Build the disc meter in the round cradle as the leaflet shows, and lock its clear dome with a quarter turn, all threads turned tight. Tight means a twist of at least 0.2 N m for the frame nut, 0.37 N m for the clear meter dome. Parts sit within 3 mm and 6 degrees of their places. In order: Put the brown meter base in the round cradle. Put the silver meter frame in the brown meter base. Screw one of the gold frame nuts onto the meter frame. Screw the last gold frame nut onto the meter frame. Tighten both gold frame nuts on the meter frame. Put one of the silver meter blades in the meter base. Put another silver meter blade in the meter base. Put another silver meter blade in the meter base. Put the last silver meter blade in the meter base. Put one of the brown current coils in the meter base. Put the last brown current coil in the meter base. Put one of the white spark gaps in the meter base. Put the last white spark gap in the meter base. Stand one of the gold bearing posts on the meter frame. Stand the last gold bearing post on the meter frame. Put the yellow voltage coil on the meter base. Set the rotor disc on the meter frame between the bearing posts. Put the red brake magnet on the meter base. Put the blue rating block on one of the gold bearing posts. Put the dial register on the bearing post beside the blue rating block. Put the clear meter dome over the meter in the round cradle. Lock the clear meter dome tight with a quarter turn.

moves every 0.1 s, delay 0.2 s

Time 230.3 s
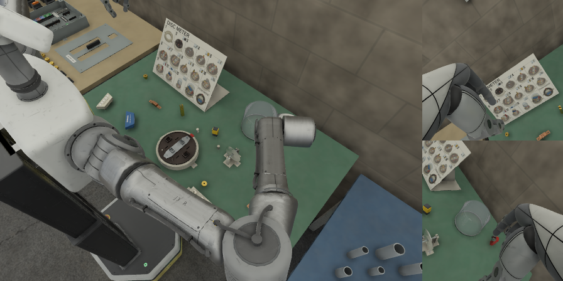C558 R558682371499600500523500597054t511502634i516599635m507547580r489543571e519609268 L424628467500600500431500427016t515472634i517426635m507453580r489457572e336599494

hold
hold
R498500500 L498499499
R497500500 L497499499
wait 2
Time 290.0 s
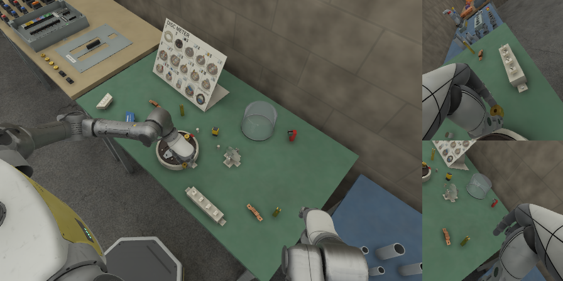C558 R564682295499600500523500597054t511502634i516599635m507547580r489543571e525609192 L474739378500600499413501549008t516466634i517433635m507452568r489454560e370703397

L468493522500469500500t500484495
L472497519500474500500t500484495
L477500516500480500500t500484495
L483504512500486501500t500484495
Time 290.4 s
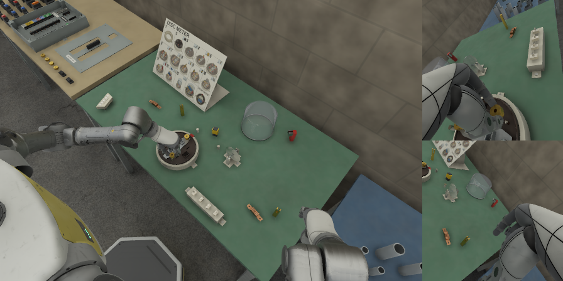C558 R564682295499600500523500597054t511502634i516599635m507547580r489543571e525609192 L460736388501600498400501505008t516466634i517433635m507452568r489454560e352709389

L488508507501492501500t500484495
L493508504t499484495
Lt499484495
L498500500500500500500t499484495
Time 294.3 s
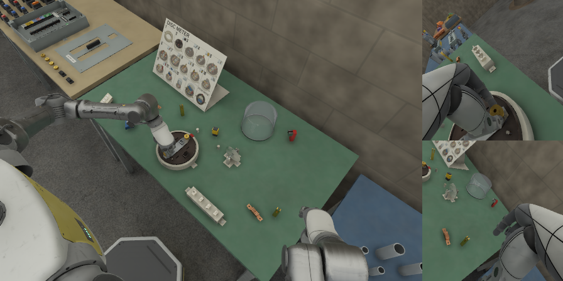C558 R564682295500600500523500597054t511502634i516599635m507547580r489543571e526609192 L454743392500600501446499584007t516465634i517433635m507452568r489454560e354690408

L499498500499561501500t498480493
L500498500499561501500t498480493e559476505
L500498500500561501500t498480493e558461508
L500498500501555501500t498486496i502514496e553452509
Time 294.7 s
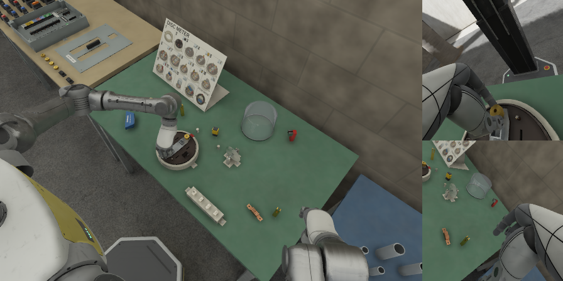C558 R564682295500600500523500597054t511502634i516599635m507547580r489543571e525609192 L454743392501600500532500595007t516465634i517433635m507452568r489454560e377682413

L499498501501533501500t500496499i501504499
L498497501500506501500t500501500i500500499e510487502
L498498501500475500500i500500499
L498498501500452500500t500501500
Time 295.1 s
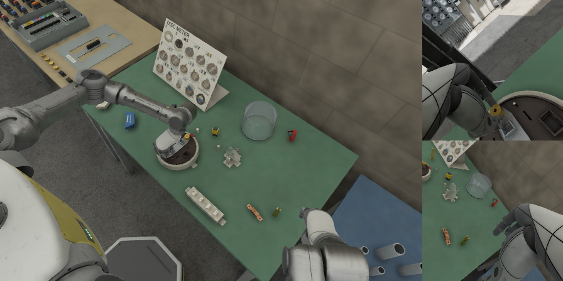C558 R565683295499600500523500597054t511502634i516599635m507547580r489543571e525609192 L454743392500600500581500559008t516466634i516432635m507452568r489454560e396668416

L498499500500441499500t500501500i500500501
L498499500500439499500t500502500i500499500e448506507
L498499500499439499500
L499499500499439499500
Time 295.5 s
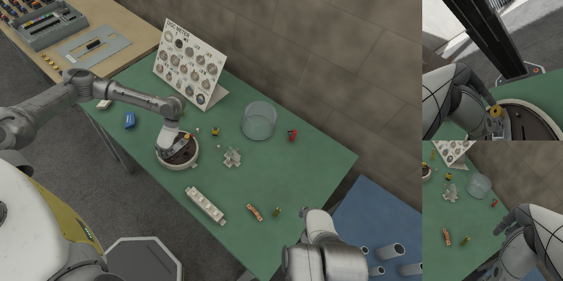C558 R564682295500600500523500597054t511502634i516599635m507547580r489543571e525609192 L454743392499600501524499597011t516468634i516430635m507452568r489454560e384669419

L498500500500439499500m500500501r500500501
L498500500500440498500m500501502r500501502
L498499499500442498500m500500502r500501503
L499498498500444498500t500501500m500500502
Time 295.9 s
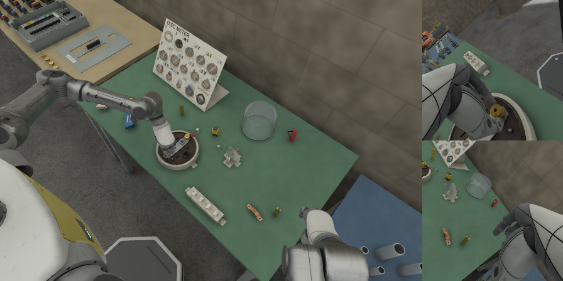C558 R564682295499600500523500597054t511502634i516599635m507547580r489543571e525609192 L454743393498600501439498580013t515469634i516429635m507452568r489454561e360671420

L500499497500444498500m500500502e469558459
L500499498501444498500t500500501i500499500m500501510r500502509
L499499500501461498500t500497501i500503501m500501510
L499500500502487498500
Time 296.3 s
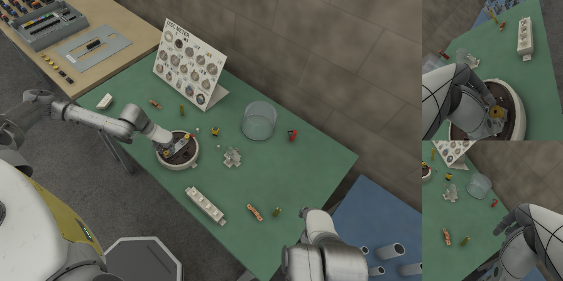C558 R564682295500600500523500597054t511502634i516599635m507547580r489543571e525609192 L454743392498600499400499509013t515470634i516429635m507452571r489455563e344685409

L499501499501519499500t500498500i500502500
L499501500501545500500i500502499
L499499502500555500500t500499499
L499498503499556500500i500501500e536440541
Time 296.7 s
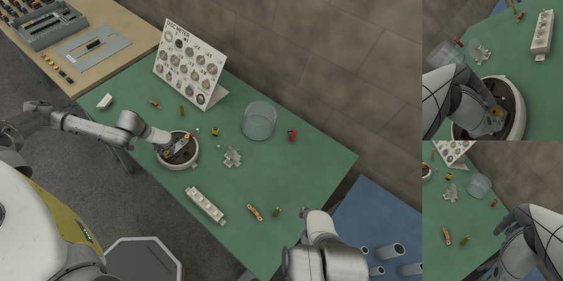C558 R564682295500600500523500597054t511502634i516599635m507547580r489543571e526610192 L454743392500600500400500507010t515468635i516431636m507453580r489457572e342693403

L499497502499555500500t500498499
L499496499499556500500t500497500
L499496498499559501500t501492498i501507498m500500498r500500498
L499497498498561501500t501488497i502512497m500500496r500500497
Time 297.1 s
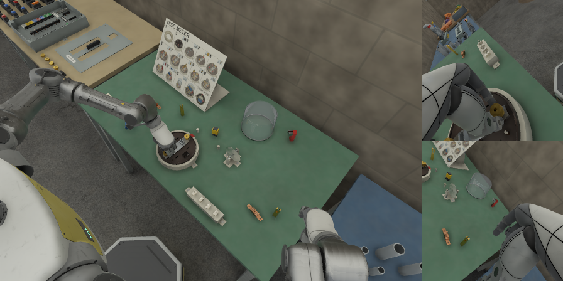C558 R564682295500600500523500597054t511502634i516599635m507547580r489543571e525610192 L454744393500600501437499578009t516467634i516430636m507453580r489457572e354670419

L499498498499561501500t501490497i502511497r500500497
L499498499499561501500t500492498i501509498m500500497r500500497
L499498499500561502500t500494498i501507498m500500497r500500497
L499498499501561501500t500495499i501506498m500500497r500500497e553493489
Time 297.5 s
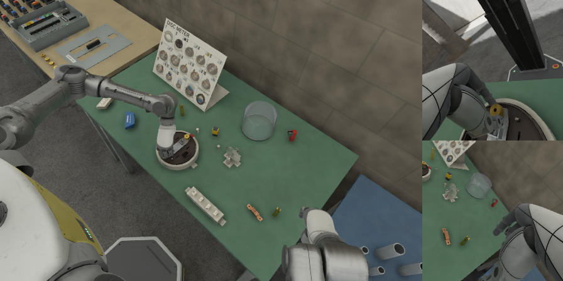C558 R565682295500600500523500597054t511502634i516599635m507547580r489543571e525609192 L454743393501600500521500598007t516465634i517431635m507453577r489457569e377667421

L499498500501545501500t500497499i501505498m500500497r500500497
L499498500501521501500t500497500i500504499r500499498
Lt500495499i501507499
L498498501500501501500t500494498i501508498m500499498r500499499
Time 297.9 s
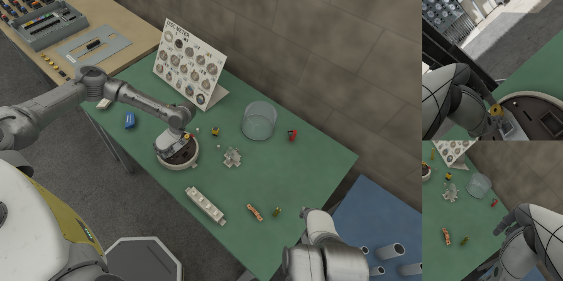C558 R565682295499600500523500597054t511502634i516599635m507547580r489543571e525609192 L454743392500600499581500559008t516465634i517430635m507453573r489457565e396665417

Lt500497499i501505499m500499499
L499499500t500497499r500499500
Lt500498500i500502500m500501501r500500501
L499498500t500499500i499500500
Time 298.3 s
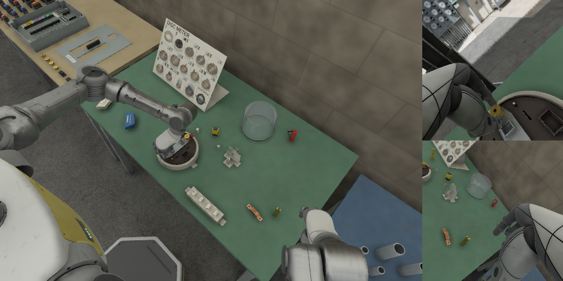C558 R564682295500600500523500597054t511502634i516599635m507547580r489543571e525609192 L454743392499600499582501557008t516466634i517431635m507452572r489455564e397664417

L499498500500484499500t500501500i500499500r500501500
L498499500500460499500
L497499500500445500500t500502500
L497499500500440500500t500502500i500499500e453504509
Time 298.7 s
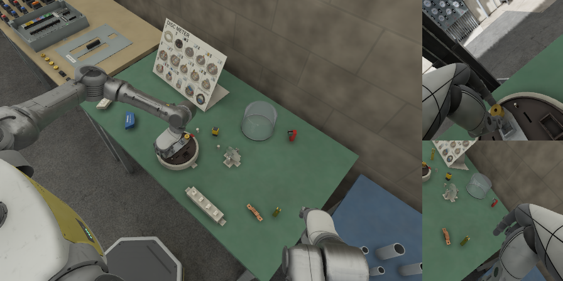C558 R565682295499600500523500597054t511502634i516599635m507547580r489543571e525609192 L455743392500600500571500571009t516466634i516429636m507453572r489456564e396665417

L498499500500440499500t500502500i500497500
L498499500499439499500t500502500i500498500
L498500499499440498500t500502500i500500499m500500502r500500503
L498500499500441498500t500502500i500501500m500500505r500501505
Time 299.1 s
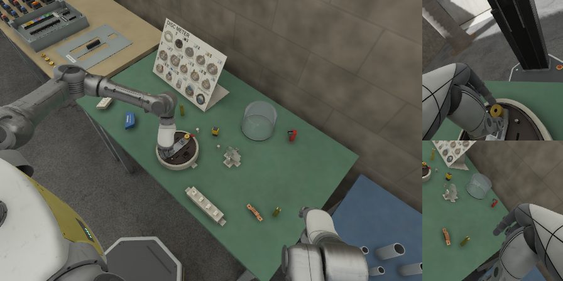C558 R564682295500600500523500597054t511502634i516599635m507547580r489543571e525609192 L454743393499600501492499600013t515469634i517427636m507453572r489456564e376666421

L498500498500443498500m500500505r500501505e449519487
L499499498499444498500m499500505r500500504e453539475
L499499498500444498500
L499500498501442498500e473566453
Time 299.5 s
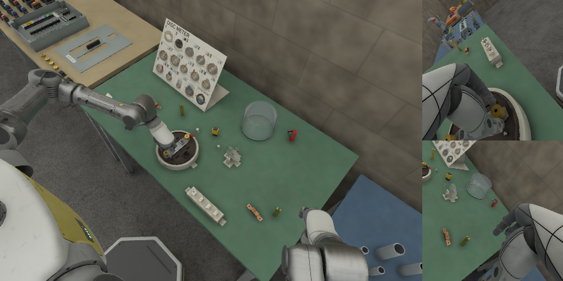C558 R564682295499600500523500597054t511502634i516599635m507547580r489543571e525609192 L454743393498600500419498558014t515471634i517427636m507453577r489457569e353670419

L499499498501449498500t501497500i500504500m500500501r500500501
L499500499501471498500i500504499
L499501499501500499500t501491498i501510497m500500499r500500499
L499502499501531500500t500499500i500502500m500499501r500500501
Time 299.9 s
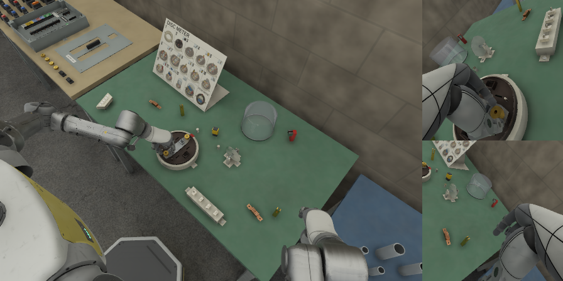C558 R564682295500600500523500597054t511502634i516599635m507547580r489543571e525609192 L454742392500600499401500487012t515469634i517429636m507453579r489456571e342694402

L499500500500551500500t501492498i501508498m500499499r500500499
L499499502499556500500t501484495i502515495m500500497r500500497e528434546
L499498503499555500500t502480494i503518494
L499497501499556500500t501483495i502516495m500500497r500500497e546466522
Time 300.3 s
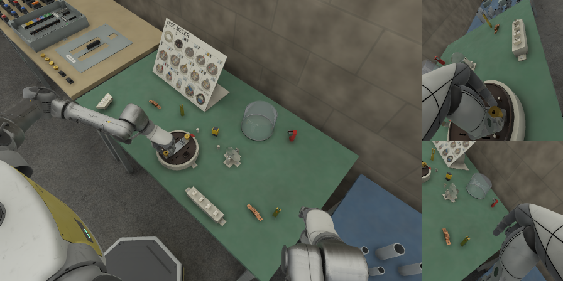C558 R564682295500600500523500597054t511502634i516599635m507547580r489543571e526610192 L454743392500600501407499536009t516468634i517433635m507453579r489456571e344683411

L499497500499558500500t501484496m500500497r500500497
L500497500499559501500t501487496i502515495m500500497r500500497
L500497500499560501500t500490497i502512496m500500497r500500497
L500497500499561501500t500494498i501509497m500500497r500499497
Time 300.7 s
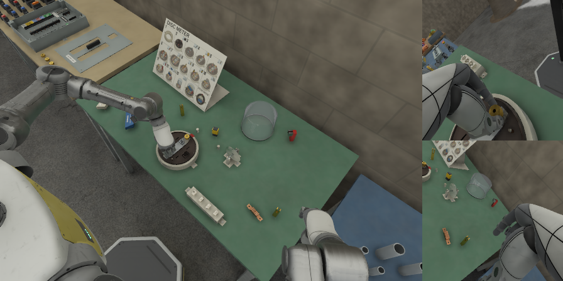C558 R564682295500600500523500597054t511502634i516599635m507547580r489543571e525609192 L454743392501600501464499593007t516466634i517433635m507453575r489456566e362668421

L500498500500561501500t499497499i500507498m500500497r500499497
L500498499500561501500t499498499i500506498m500500497e556493490
L500497499501557501500t500499500i501505499m500499499r500499499
L499497500501537501500t500499500i500502500m500500501r500500501
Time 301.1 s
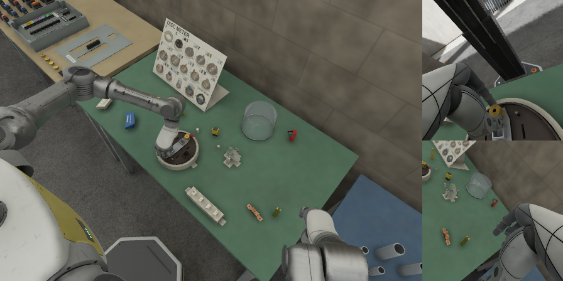C558 R564682295500600500523500597054t511502634i516599635m507547580r489543571e525609192 L454743393501600499550500587008t516466634i516432635m507453571r489455562e385667419

L499497500501510501500i500501500
L498498500500478501500t500501500i500500499
L497499501500453500500m500500501
L497500501500442500500i500499500e457504509
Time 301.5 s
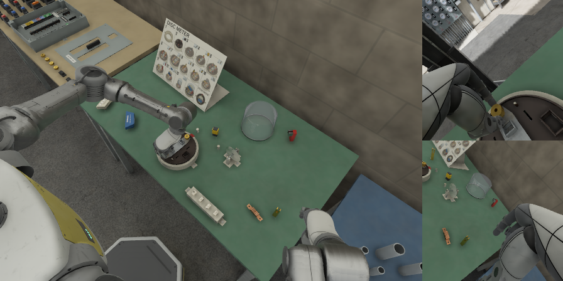C558 R565682295499600500523500597054t511502634i516599635m507547580r489543571e525609192 L455743392500600500578500563009t516466634i516430636m507453571r489455563e396665417

L498500500499439500500t500502500i500499500
L499499499499439499500i500499500
L499499499500439499500m500500501r500501501
L498499500500440499500t500501500m500500502r500501503e445501500
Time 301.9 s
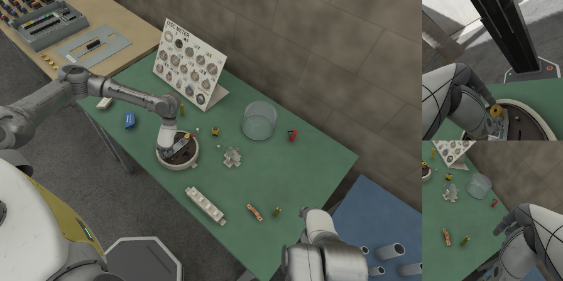C558 R564682295500600500523500597054t511502634i516599635m507547580r489543571e525609192 L454743393499600500505500600012t515468634i516429635m507453572r489455563e380666420

L498500499500442498500t500501500m500500505r500501505
L498499498500444498500t500501500m500500506r500500506e449529482
L499499497499445497500t500501500m500500505
L499499498500443498500r500500503e464561458
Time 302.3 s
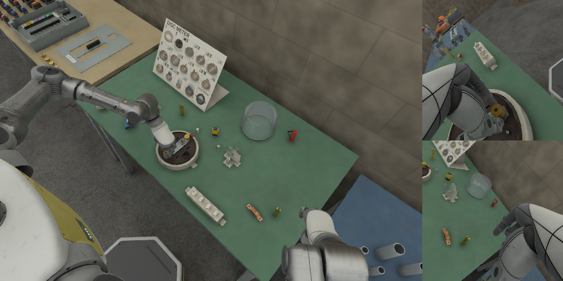C558 R564682295499600500523500597054t511502634i516599635m507547580r489543571e525609192 L454743393498600501427498568013t515470634i516428635m507453575r489457567e357667421

L499499498501442498500m500500502
L499499499501457498500
L499499499501480498500
hold
